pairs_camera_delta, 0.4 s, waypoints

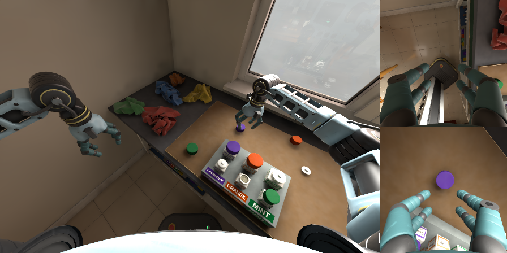R 278 -11 638, -1 64 76, 100 0 1, 48, tips 19 -32 131, 19 32 131, -19 32 131, -19 -32 131. L -297 62 449, 0 62 78, 73 -53 42, 51, tips 19 34 131, 19 -34 131, -19 -34 131, -19 34 131. Base. Head 0 51. Camera 581, 0 -63 -78

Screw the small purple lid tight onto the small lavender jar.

R: position x=+4 y=-5 z=+42 rotation rx=+1.4 ry=-13.8 rz=-17.8 grip=-1 thumb thumb_x=+0 thumb_y=+0 thumb_z=+0 index index_x=+0 index_y=+0 index_z=+0 middle middle_x=+0 middle_y=+0 middle_z=+0 ring ring_x=+0 ring_y=+0 ring_z=+0 | L: position x=+0 y=+0 z=+0 rotation rx=+0.0 ry=+0.1 rz=+0.0 grip=+1 thumb thumb_x=+0 thumb_y=+0 thumb_z=+0 index index_x=+0 index_y=+0 index_z=+0 middle middle_x=+0 middle_y=+0 middle_z=+0 ring ring_x=+0 ring_y=+0 ring_z=+0 | base forward=+0 left=+0 turn_left=+0.0
